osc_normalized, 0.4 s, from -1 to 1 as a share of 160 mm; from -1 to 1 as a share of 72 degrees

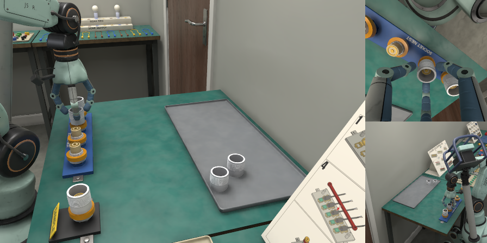R 148 128 79, -1 0 -100, -8 100 0, 48, tips 0 -32 146, 28 16 146, -28 16 146. Base. Camera 237 -691 444, 23 86 -46, 97 -26 0

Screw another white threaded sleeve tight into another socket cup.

[0.010, 0.005, 0.000, 0.006, -0.004, 0.662, 0.32, 0.000, 0.000, 0.000, 0.000, 0.000, 0.000, 0.000, 0.000, 0.000, 0.000, 0.000, 0.000]
